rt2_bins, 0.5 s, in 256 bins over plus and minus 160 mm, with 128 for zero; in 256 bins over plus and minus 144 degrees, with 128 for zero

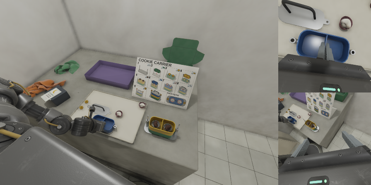R 433 -313 426, 45 55 -71, 77 -63 0, 110. L 365 404 29, 57 6 -82, 11 -99 0, 3. Base. Camera 122 34 710, 62 29 -73, 43 -90 0

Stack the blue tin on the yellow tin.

0 128 128 128 128 128 128 0 130 126 160 128 128 128 255 128 128 128
